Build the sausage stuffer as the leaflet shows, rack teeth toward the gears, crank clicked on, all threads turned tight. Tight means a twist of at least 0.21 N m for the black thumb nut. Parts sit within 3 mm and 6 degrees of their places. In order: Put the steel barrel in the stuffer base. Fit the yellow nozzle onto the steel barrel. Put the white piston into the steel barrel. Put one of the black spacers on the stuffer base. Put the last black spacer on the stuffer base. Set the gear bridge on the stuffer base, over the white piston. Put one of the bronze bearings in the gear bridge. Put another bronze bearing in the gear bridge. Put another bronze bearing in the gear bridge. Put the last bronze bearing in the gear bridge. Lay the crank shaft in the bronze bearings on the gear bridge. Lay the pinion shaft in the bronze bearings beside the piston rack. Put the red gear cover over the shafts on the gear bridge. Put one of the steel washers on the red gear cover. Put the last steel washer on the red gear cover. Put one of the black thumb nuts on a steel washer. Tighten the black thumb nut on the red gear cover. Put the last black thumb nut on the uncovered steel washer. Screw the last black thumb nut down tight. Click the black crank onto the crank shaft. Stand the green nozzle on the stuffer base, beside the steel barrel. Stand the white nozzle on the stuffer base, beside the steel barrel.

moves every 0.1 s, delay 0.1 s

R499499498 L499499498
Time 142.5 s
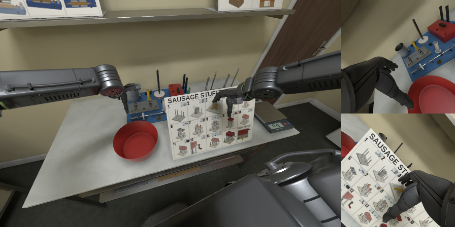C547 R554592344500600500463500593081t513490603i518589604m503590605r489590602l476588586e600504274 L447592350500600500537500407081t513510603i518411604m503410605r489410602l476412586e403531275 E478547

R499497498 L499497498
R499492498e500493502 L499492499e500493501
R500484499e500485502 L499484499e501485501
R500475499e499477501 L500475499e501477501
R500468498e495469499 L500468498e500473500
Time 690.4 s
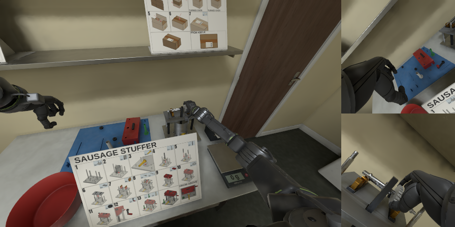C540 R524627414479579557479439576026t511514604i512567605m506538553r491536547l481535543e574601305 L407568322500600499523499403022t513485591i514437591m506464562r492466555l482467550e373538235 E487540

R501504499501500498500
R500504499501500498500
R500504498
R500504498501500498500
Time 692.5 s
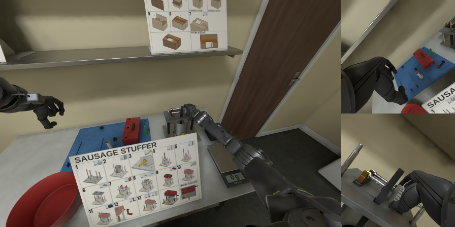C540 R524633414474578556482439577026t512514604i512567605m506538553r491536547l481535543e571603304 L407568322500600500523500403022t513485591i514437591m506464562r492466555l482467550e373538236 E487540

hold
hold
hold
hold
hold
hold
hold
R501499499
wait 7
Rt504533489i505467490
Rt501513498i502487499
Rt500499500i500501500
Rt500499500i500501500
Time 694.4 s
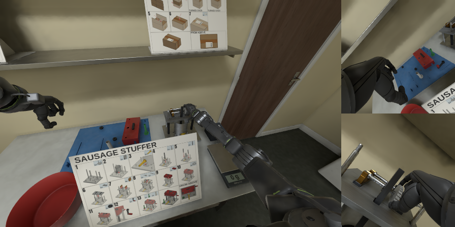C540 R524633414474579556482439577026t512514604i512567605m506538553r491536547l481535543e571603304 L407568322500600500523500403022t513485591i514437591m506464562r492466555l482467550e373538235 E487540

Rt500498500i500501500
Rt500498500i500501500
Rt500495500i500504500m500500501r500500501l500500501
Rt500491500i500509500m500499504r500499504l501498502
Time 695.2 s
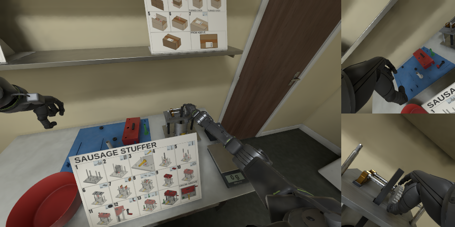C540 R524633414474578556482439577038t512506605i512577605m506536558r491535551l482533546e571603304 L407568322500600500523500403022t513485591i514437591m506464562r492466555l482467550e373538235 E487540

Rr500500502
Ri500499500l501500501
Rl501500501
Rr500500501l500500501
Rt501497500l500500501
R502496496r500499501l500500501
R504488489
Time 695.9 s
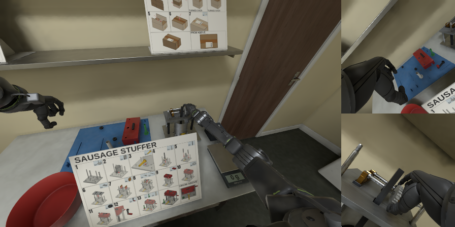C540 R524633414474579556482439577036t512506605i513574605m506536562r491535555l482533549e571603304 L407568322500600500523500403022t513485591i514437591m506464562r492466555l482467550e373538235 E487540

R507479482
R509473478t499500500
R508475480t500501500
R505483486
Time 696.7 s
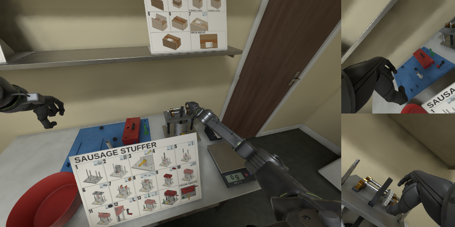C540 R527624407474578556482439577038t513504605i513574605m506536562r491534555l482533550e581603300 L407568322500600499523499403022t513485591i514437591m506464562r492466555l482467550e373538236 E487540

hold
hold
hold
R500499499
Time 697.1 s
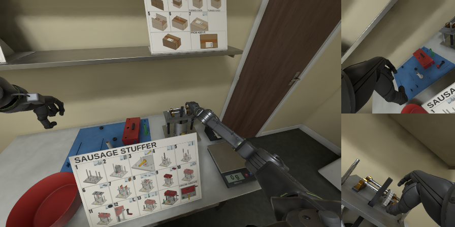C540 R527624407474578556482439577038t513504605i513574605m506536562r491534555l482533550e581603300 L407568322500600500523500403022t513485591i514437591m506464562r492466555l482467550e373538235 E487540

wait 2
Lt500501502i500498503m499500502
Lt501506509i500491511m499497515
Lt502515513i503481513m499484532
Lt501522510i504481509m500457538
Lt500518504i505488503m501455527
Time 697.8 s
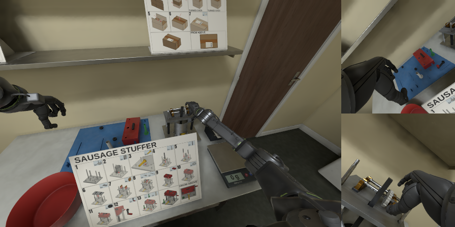C540 R527624407474578556482439577038t513504605i513574605m506536562r491534555l482533550e581603300 L407568322500600499523500403036t514492600i514426602m504461579r492466555l482467550e373538235 E487540

Lt498510500i504494500m501466509
Lt498504499i503497499m501482500
hold
Lm500496500
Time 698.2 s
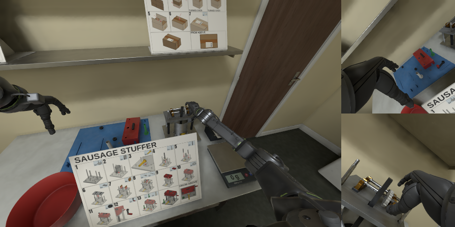C540 R527624407474578556482439577038t513504605i513574605m506536562r491534555l482533550e581603300 L407568322500600499523499403081t513509604i520413605m505414605r492466555l482467550e373538235 E487540

Li500497499
hold
hold
hold
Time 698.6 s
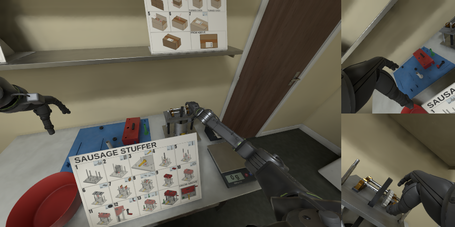C540 R527624407474578556482439577038t513504605i513574605m506536562r491534555l482533550e581603300 L407568322500600499523500403081t513510603i520412605m505410605r492466555l482467550e373538235 E487540

R503490491498500499500 L489504500500502502500t500495501i500502500m500502500
R505479482494500498500 L477508501501505504500t500488501i500508501m500507500
R507467470491501496500 L462514502501508506500t500485501i500512501m500512500
R508458461488501495500 L452518503502511508500t500487500i500508499m500512500
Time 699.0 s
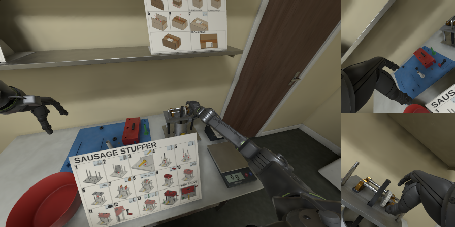C540 R528620404475581554482442579038t513504605i513574605m506536562r491534555l482533550e583602299 L403570322498600500520500402072t513502604i520419607m505415605r492466555l482467550e372539234 E487540

R509454455486501494500 L444521504502512509500t500488500m500512500
R509452453484500493500 L441522504502513509500i500506499m500512500
R509452453483500493500 L441523504502513509500t500492500i500511500m500512500
R510452453483500493500 L442522504503512509500t500498500i500501500m500500499
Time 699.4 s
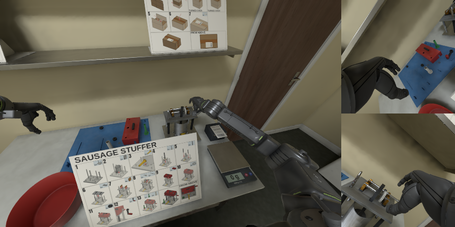C540 R531606390482589542480455587038t513505605i513574605m506536562r491534555l482533550e594593298 L385576325489599502507503400046t513488605i520428605m505431605r492466555l482467550e370545229 E487540

R510451453484500493500e518465502 L448520504503511509500t500492499i500501500m500501499r500500499
R510451453484500493500e517460503 L457516503502509508500t500499500i500502500m500503500r500499500
R511451453484500493500e515454504 L472510501t500499500m500504501r500500501
R511452454483500493500e513449504 L486505500501503503500i500505500m500504501r500500501
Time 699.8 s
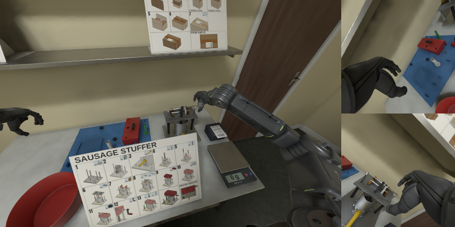C540 R534591375489596526478472593038t513505605i513574605m506536562r491534555l482533550e601581298 L368583326481598506494505400037t513483604i520432606m505435605r492466555l482467550e370549226 E487540

R510453456484500493500e512442502 Lt500499500i500501500m500501500
R510456458485500494500e514433496 Lt501490498i500505499m500504498r500500498l501500499e500501501
R510460462487500495500e513430490 Lt500500501i500503500m500501500r500500499l501500500e501501501
R510464466488501496500e511434485 Lt500502500i500502500
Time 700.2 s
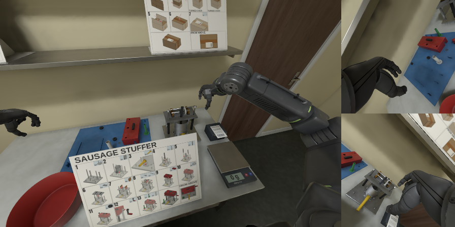C540 R536577361496599510476489597038t513505605i513574605m506536562r491534555l482533550e605564298 L366584326479598507492506400029t513479604i520437605m505438604r492466555l482467549e369550226 E487540

R509473474490501497500e506451487 Lr500500501
R506483484e503472492
Re500487497 Lt500501500
hold
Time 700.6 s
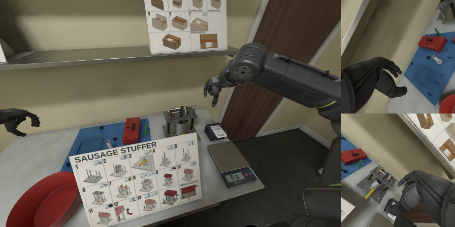C540 R539568354499600501477499597038t513505605i513574605m506536562r491534555l482533550e608546294 L366584327479598507492506400033t513483604i520438605m505438605r492466556l482467550e370549226 E487540

hold
hold
hold
hold
hold
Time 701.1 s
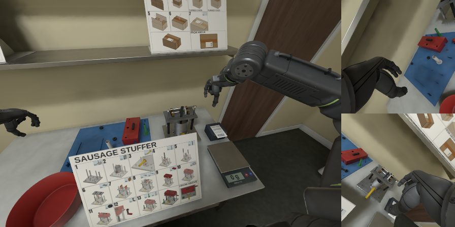C540 R539568353499600500477500597038t513505605i513574605m506536562r491534555l482533550e608545294 L366584327479598507492506400034t513484604i520438605m505438605r492466556l482467550e370549226 E487540

L501499499
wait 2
B500501499
L501499498 B499506489
B497515473
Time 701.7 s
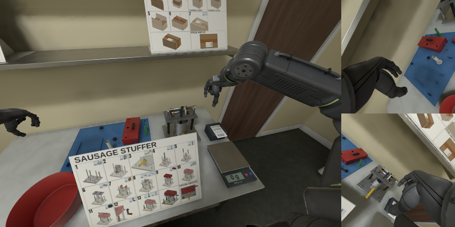C540 R539568353499600500477500597038t513505605i513574605m506536562r491534555l482533550e608545294 L366583327479598507492506400034t513484604i520438605m505438605r492466556l482467550e369549226 E487540

B495525457
B494533444
B494538436
B494539434
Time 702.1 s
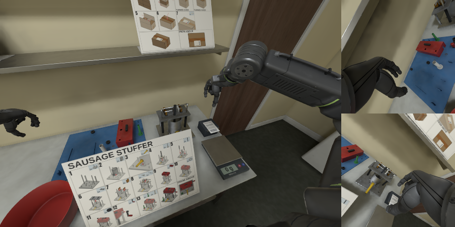C540 R538568353499600500477500597038t513505605i513574605m506536562r491534555l482533550e607545293 L366583326479597507492506400034t513484604i520438605m505438605r492466556l482467550e368549225 E486540

B494537437
B494531446
B496523459
B498513476
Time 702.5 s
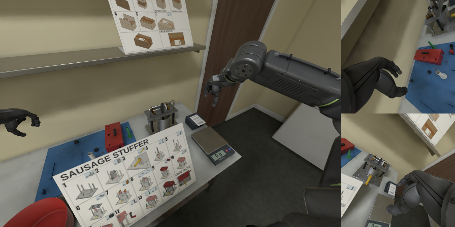C540 R539568353499600500477500597038t513505605i513574605m506536562r491534555l482533550e609545294 L366584327480598507492506400034t513484604i520438605m505438605r492466556l482467550e370549227 E487540

B498506488
L503498500 B495508485
B491516470
B487525453
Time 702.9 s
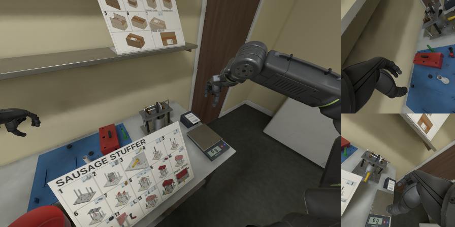C540 R539569353499600500477500597038t513505605i513574605m506536562r491534555l482533550e608545293 L366584326479598507492506400034t513484604i520438605m505438605r492466556l482467550e369549225 E487540

B484531441
B483534435
R498499498 B483534434
B484532439
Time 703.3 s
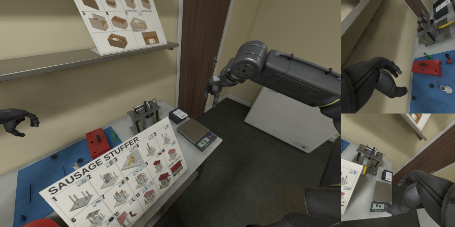C540 R539568353499600500477500597038t513505605i513574605m506536562r491534555l482533550e608545294 L366583326479598508492506400034t513484604i520438605m505438605r492466556l482467550e369550226 E486540

B487527449
B491518464
B495509481
B496505489
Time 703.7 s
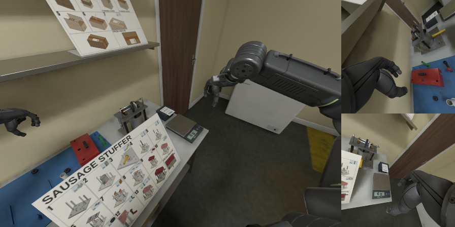C540 R539568354499600500477500597038t513505605i513574605m506536562r491534555l482533550e609545295 L366584327480598507492506400034t513484604i520438605m505438605r492466556l482467550e370549227 E487540

B492508481
B485514464
B478521449
B474526439
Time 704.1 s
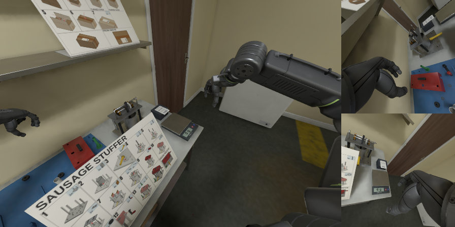C540 R539569353499600499477500597038t513505605i513574605m506536562r491534555l482533550e608545292 L366584326479598507492505400034t513484604i520438605m505438605r492466556l482467550e369549224 E486540

B473528435
B473528435
B476525441
B481520452
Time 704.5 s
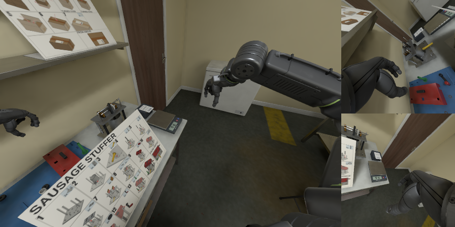C540 R539568353499600500477499597038t513505605i513574605m506536562r491534555l482533550e608545295 L366583327479598508492506400034t513484604i520438605m505438605r492466556l482467550e369550227 E486540

B487513468
B493506485
hold
hold
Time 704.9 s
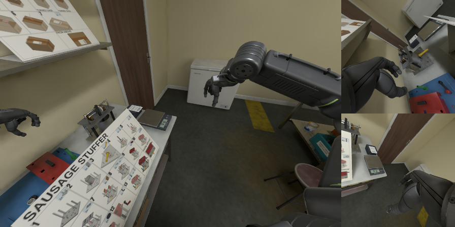C540 R539568354499600500477500597038t513505605i513574605m506536562r491534555l482533550e609545295 L366584327479598507492506400034t513484604i520438605m505438605r492466556l482467550e370549227 E487540

hold
hold
hold
hold
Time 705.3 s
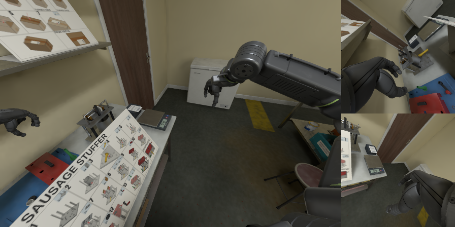C540 R539568353499600500477500597038t513505605i513574605m506536562r491534555l482533550e608545293 L366583326479598507492506400034t513484604i520438605m505438605r492466556l482467550e369549225 E486540

R501502499 L501502499
R501507500e499507501 L501507500e500506502
R501514500e499514501 L501513500e500513502
R501520499e499521501 L501519499e500521501
